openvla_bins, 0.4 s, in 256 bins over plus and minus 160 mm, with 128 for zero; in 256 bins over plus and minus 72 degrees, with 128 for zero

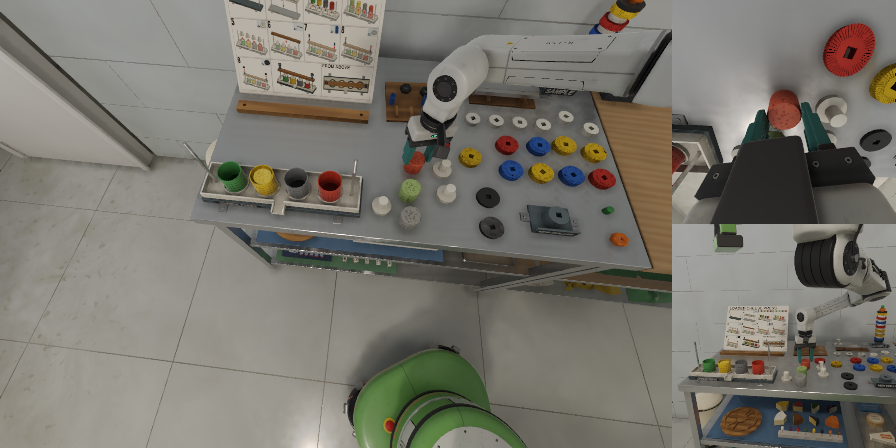R 211 -175 642, 0 36 93, 99 -14 5, 48. Base. Head -24 69. Camera 584, 0 -36 -93

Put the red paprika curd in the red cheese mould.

110 113 92 128 126 122 121 128 128 128 128 128
